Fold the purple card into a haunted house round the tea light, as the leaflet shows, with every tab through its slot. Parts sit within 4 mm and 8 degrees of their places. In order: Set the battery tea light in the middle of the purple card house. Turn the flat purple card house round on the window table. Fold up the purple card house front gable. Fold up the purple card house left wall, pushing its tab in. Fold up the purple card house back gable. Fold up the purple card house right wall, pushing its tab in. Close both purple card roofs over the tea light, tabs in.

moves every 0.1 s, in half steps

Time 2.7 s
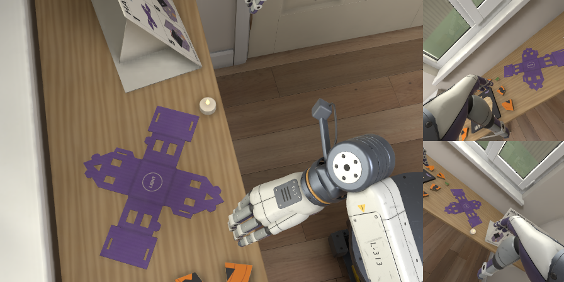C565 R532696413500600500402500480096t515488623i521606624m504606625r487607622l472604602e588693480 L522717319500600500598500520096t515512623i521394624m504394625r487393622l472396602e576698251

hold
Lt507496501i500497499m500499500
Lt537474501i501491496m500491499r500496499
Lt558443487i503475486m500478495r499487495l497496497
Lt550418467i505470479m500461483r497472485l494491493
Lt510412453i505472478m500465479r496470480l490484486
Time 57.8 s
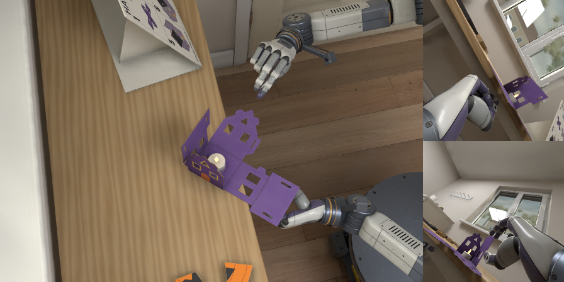C565 R526761404444522420495403476040t515519624i523574626m506574626r490540566l479540559e630758456 L528786356426478563565500576000t521456580i517453624m506456574r490460566l478461560e631774289

R511566513458514510500e509576372
R506566500468510507500e489556393
R500558494482504503500e477534423
R498546494492502502500e478520451
R496528496e483510473
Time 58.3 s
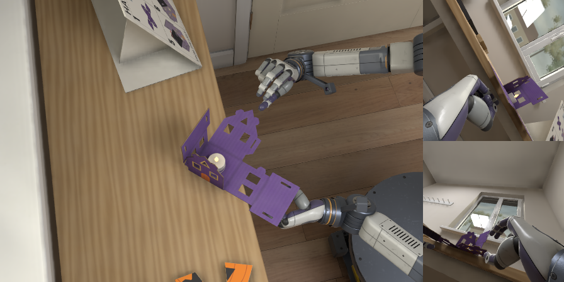C565 R528775406437500422499400500040t515519624i523574626m506574626r490540566l479540559e629771432 L528786356426477563565500576000t521456580i517453624m506456574r490460566l478461560e631773289

R498514496e491506484
R498504498e495504488
hold
hold
hold
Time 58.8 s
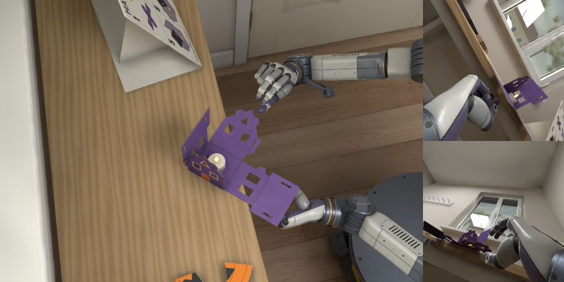C565 R528777405437500422499400500040t515519624i523574626m506574626r490540566l479540559e628772430 L528786356426477563565500576000t521456580i517453624m506456574r490460566l478461560e631773289

R496496496502500498500t500504501i500495500m501495500
R493492488e501504486
R483492473504500498500t500505500i500495500m500494500e493510472
R476494461t500506500i500495500m500494500
R472496457t500506500i500495500m500494500
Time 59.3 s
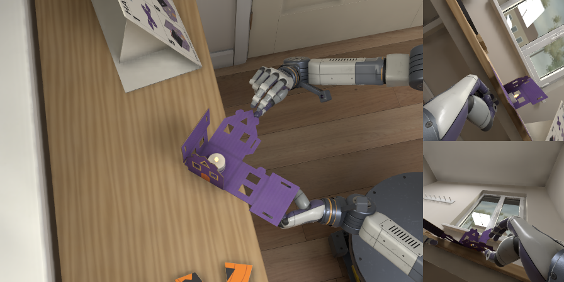C565 R524776400437503422498400498026t515526625i523567626m506566626r490540566l479540559e627773426 L528786356426477563565500576000t521456580i517453624m506456574r490460566l478461560e631774289

R478500461t500505500i500494500m500494500
R485502475t500505500i500494500m500494500
Rt500505500i500494500m500494500
R498500498t500505500i500494500m500494500
Rt500506500i500494500m500494500
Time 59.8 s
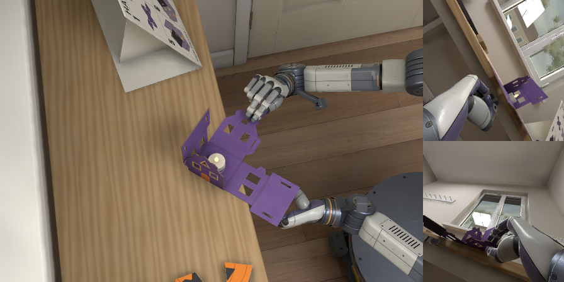C565 R521776395437503423498400498009t515533625i523558626m506557626r490540566l479540559e624774423 L528786356426477563565500576000t521456580i517453624m506456574r490460566l478461560e631774289

Rt500506500i500494500m500494500
Rt500506500i500494500m500494500
Rt500506499
Rt500507498i500496498m499496498
Rt502519492i498491495m499491494r500500498l500500498
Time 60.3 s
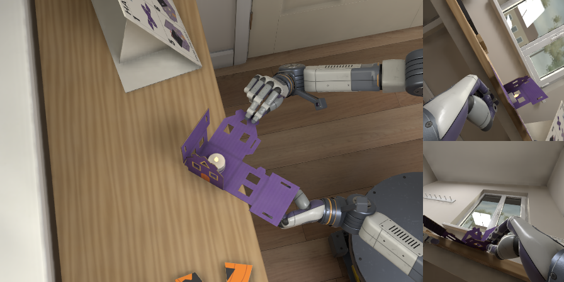C565 R521776395437503423498400498000t515538625i524552626m506552626r490540566l479540559e624774423 L528786356426477563565500576000t521456580i517453624m506456574r490460566l478461560e631774289

Rt504531484i496485492m498485490r500500497
Rt504534482i495484492m498484490l501500497
Rm498484490r500500497
Rr500500497l501501498
Ri493486493l500500498
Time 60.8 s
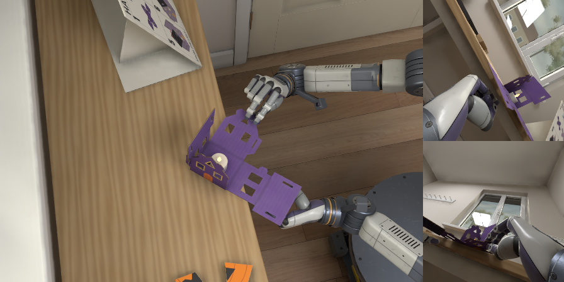C565 R521776395437503423498400498000t515540624i527550624m506551625r490540561l479540555e624774423 L528786356426477563565500576000t521456580i517453624m506456574r490460566l478461560e631774289

Rt504533482r500500497l500500498
R500496500502500498500
R500490500508500494500t506532483i501483492r500501497l500501498
R498482500517500489500
R498474498525500483500
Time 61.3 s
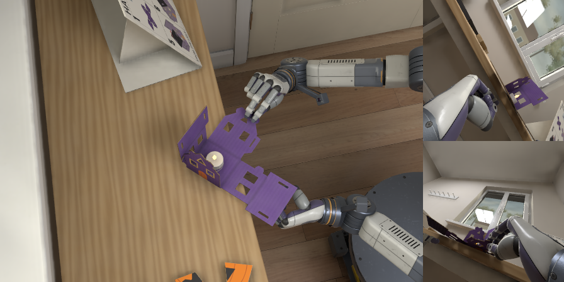C565 R521774395437512423493401490000t516540624i524551625m505551625r490541557l478541553e627773425 L528786356426477563565500576000t521456580i517453624m506456574r490460566l478461560e631774289

R498466496531500481500t504533483i496485493r500501499l500501498
R496462494533500479500
R494460492535500477500
R492460490535500477500i497484493r499501499e504458592
R493460488535500477500e490446604
